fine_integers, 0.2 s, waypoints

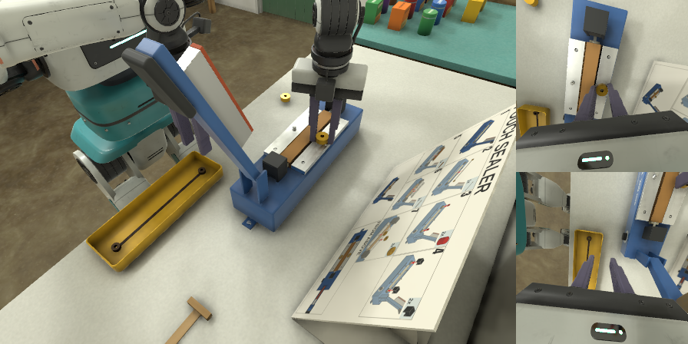R 383 -55 954, 0 0 -100, 100 7 0, 38. L 534 161 900, 0 0 -100, 91 41 0, 27. Camera 804 -300 1385, -48 46 -75, 74 67 -6
38344,-5530,95378,-21374,-23015,-4,3800,53395,16137,90039,-17056,-26342,-49,2731

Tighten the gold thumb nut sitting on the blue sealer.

38332,-5518,95375,-21373,-23013,-3,3800,53370,16150,90037,-17388,-26140,25,49
